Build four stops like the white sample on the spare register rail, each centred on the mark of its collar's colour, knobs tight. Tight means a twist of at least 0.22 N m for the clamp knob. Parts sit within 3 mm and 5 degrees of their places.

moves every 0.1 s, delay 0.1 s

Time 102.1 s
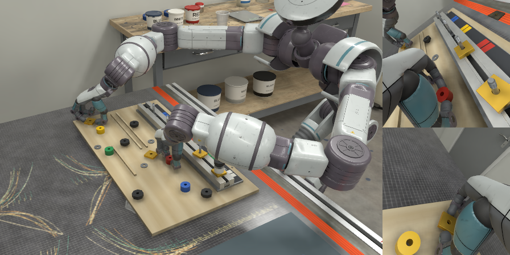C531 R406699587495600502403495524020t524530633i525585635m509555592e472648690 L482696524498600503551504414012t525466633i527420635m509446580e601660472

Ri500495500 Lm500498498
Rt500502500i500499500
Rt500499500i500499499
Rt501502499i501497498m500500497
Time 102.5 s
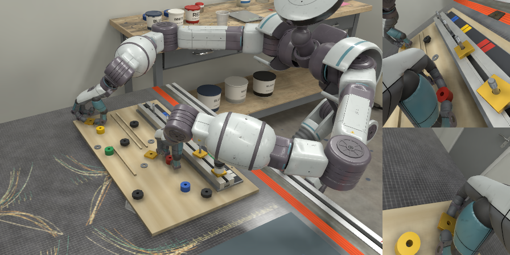C531 R405699587495600502403495524017t524531633i526583636m509555592e472648690 L482696524498600503551503414013t525466633i527420635m509444579e601659472

Rt501503499i501495498m500499496
Rm500500496
Rt500503500i501495499m500500496
Rm500500496
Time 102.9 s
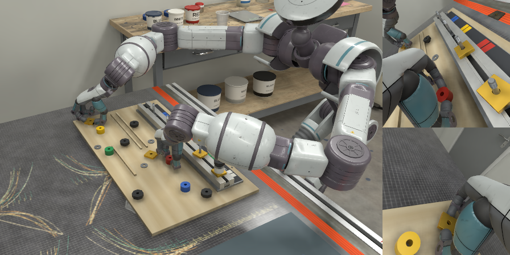C531 R405699587495600502403495524015t525532633i526582635m509554588e472648690 L482696524498600503551503414013t525466633i527420635m509444579e601659472

R500498500t500503499m500500496 L500498500
R502487500500499500500m500500496 L500486501
R507474501500497500500e501486505 L502471505500499500500e499484498
R521463503500493500500m500500496e502482515 L507459516500495500500e502477497
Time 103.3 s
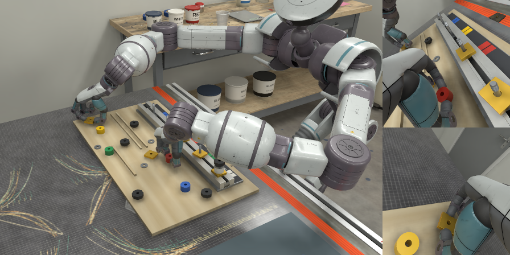C531 R406695587495600502403495522015t525533633i526582635m509554582e472645691 L482691525498600503551504414013t525466633i527420635m509444579e601657471

R535461505500488500500e505484524 L514457528500491500500e507477495
R545468506500484500500e507489530 L519466539500488500500e509480495
R549476507500481499500m500501499e508491532 L520479544500486500500
R552485507500480499500e509496533 L517493539500487500500
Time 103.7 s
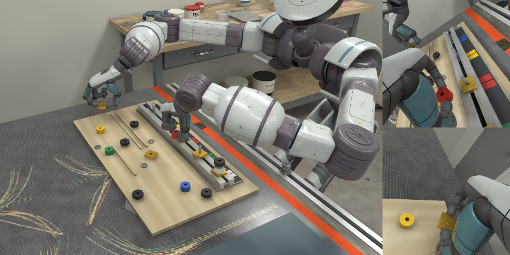C531 R421682589494600501400494505015t525533633i526582635m509555579e473641699 L488678537498600502563503422013t525466633i527420635m509444579e603650470

R554488507500480499500e510497533 L513499528501491500500
R555492507500480499500e511498532 L507502515501495500500
R555494507500479499500e511500528
R554499507500480498500e511500528
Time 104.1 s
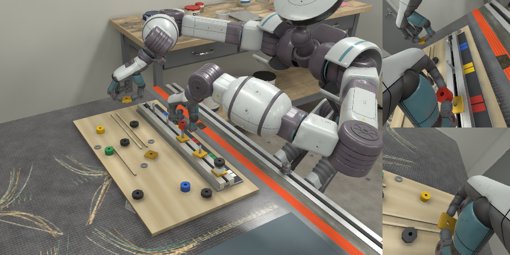C531 R443677592494600499403494476015t525533633i526582635m509555579e477639713 L493677547497600502572503430013t525466633i527420635m509444579e606646469

R550503506500481498500
R540505505500485498500
R529508504500489498500
R515505502500494499500
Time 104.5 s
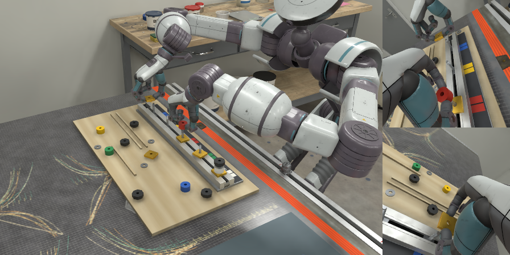C531 R463679595495600498413495452015t525533633i526582635m509555579e482640724 L493677547497600502572503430013t525466633i527420635m509444579e606646469

R505502500
hold
hold
R501503499 L500504500
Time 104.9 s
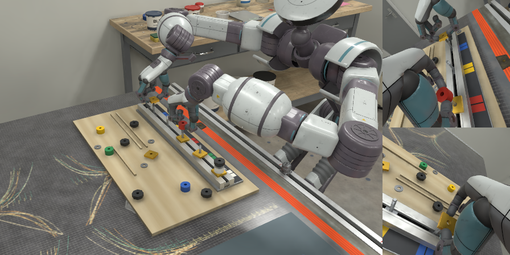C531 R464679595495600498413495450015t525533633i526582635m509555579e482641725 L493677547497600502572503430013t525466633i527420635m509444579e606646469

R501507499 L500508500
R501510499 L500513500
R500512500501500500500 L499515500
R500515500 L500518500
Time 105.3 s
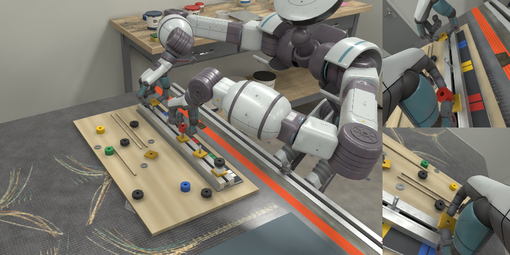C531 R465682594496600498413495450015t525533633i526582635m509555579e482642725 L493681547497600502572503430013t525466633i527420635m509444579e606648469

R500518500 L500518500i500504499
R500518500e501503503 L500513500t500499500i500501500
R500517500t500502499i500496498 L500506500t500501500i500499500
R500510500t500501500i500498500
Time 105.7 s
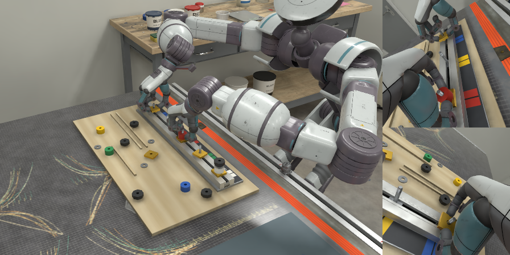C531 R465690595495600499413496450015t525533633i526582636m509555579e482644725 L492687547498600502572503430014t525466634i526420636m509444579e607651469

R500506500t500499500i501500500 Lt500501500
Ri500501500 Lt500502500i500499500
Rt500499500 Lt500504500i500497500
Rt500498500i500501500 Lt500506500i499493499m500501504
